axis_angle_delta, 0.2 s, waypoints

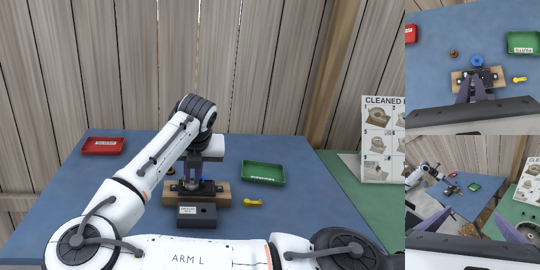R 334 -54 247, 31 78 -54, 77 -54 -33, 128. L 351 550 70, 41 16 -90, 37 -93 0, 12. Camera -232 334 520, 84 28 -46, 34 -94 6

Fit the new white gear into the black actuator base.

right position: 0.0 0.0 0.0
left position: 0.0 0.0 0.0; gripper: 2.4
